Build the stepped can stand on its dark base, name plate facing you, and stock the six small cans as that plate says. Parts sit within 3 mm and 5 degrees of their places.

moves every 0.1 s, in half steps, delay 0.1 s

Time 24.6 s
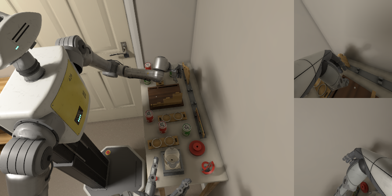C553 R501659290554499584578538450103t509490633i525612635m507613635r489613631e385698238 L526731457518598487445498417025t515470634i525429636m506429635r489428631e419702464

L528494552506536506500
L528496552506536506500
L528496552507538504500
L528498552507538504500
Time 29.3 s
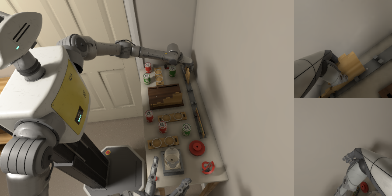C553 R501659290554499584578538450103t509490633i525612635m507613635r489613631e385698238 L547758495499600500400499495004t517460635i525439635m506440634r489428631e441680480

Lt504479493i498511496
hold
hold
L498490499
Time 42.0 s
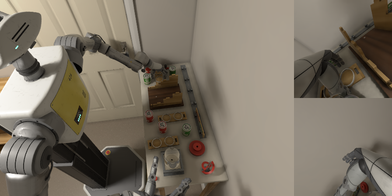C553 R501659290554499584578538450103t509490633i525612635m507613635r489613631e385698238 L494766495503600500400503494078t511496634i526402635m507401635r489457571e391673495

L501520503
L500520500t501496500i500506500m500505500
L498516499t501496500i500506500m500505500
L496508498t501496500i500506500m500505500
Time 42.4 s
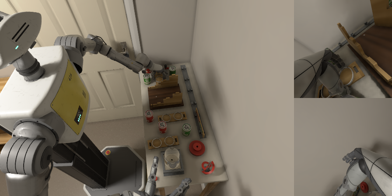C553 R501659290554499584578538450103t509490633i525612635m507613635r489613631e385698238 L494770496502600500400502494069t512493634i526409635m507406635r489457571e393676493

Lt501496500i500506500m500505500
L498500499t501496500i500505500m500505500
Lt501495500i500505500m500505500
Lt500499500i500499500m500505500
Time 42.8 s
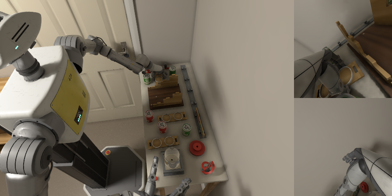C553 R501659290554499584578538450103t509490633i525612635m507613635r489613631e385698238 L494772495502600500400502494059t512489634i526415635m507413635r489456571e393676493

Lm500505500
Lt500495500i499502500m500502499
Lt501483498i499509499m500506498r500500498
L498498499t502472496i499514498m499511497r500500497
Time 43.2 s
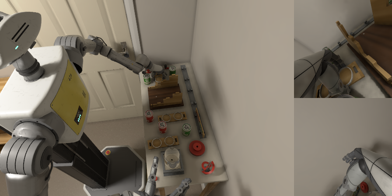C553 R501659290554499584578538450103t509490633i525612635m507613635r489613631e385698238 L494772495502600500400502494057t512489634i526415635m507416636r489456571e393676493

L498492499t502469495i499514498m499513497r500500497
L498482499t502469494i499516497m499515496r500500497
L498466499t502470494m500515496r500500497
L498450499t502470494i498516497r500500497
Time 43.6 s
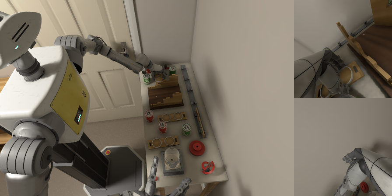C553 R501659290554499584578538450103t509490633i525612635m507613635r489613631e385698238 L494770495502600500400502494052t513486634i526417635m506417635r489456568e393676493

L498438499t502470494r500500497
L498430499t502470494r500499497
L498422499t502470494r500499497
L497420494t502470494e494436531
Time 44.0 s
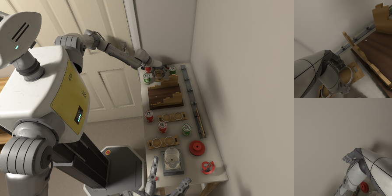C553 R501659290554499584578538450103t509490633i525612635m507613635r489613631e385698238 L494758496502600501400502494052t513486634i526418635m507418635r489456564e390668498

L496428466t502470494r500499498
L496440434501500498500t502470494
L492462407503500499500t502470494r499499499
L489480391503500499500t502470494r499499499
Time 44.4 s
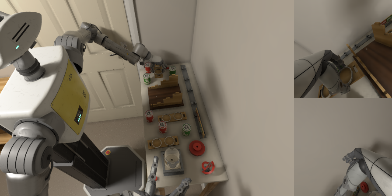C553 R501659290554499584578538450103t509490633i525612635m507613635r489613631e385698238 L494743487503600501400503494052t513486634i526418635m507418635r489455561e386661501

L490494385503500499500t502470494
L490500385503500499500t502470494
L490504385503500499500t501470494
L489508387503500499500t501470494e512570454
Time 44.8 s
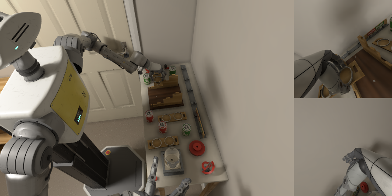C553 R501659290554499584578538450103t509490633i525612635m507613635r489613631e385698237 L492742466503600503400504493052t513486634i526418635m507418635r488454560e385672495

L491516397503500499500t501470494e514568450
L494526412503500499500t501470494e512562449
L495534447t501470494
L495538479t501470494
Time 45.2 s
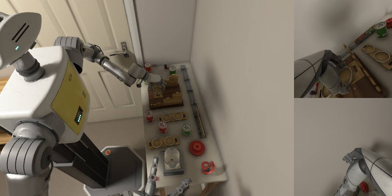C553 R501659290554499584578538450103t509490633i525612635m507613635r489613631e385698237 L491745444504600506400504493052t513486634i526418635m507418635r488454560e387687484

L496536498t501470494
L496530503t501470494
L497518501t501470494
L497508501t501470494
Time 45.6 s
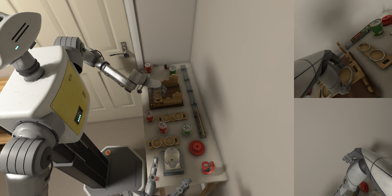C553 R501659290554499584578538450103t509490633i525612635m507613635r489613631e385698238 L490753442504600506400504493052t513486634i526418635m507418635r488454560e387691480

L500502500t501470494
Lt501470494m500514497
Lt501470494
L497498501t501470494
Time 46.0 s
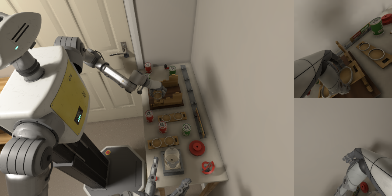C553 R501659290554499584578538450103t509490633i525612635m507613635r489613631e385698238 L490754442504600506400504493052t513486634i526418635m507418635r488454560e387691479

Lr500503501
hold
Lr501503502
Lr501502502
Lr501502502
Lr500502501
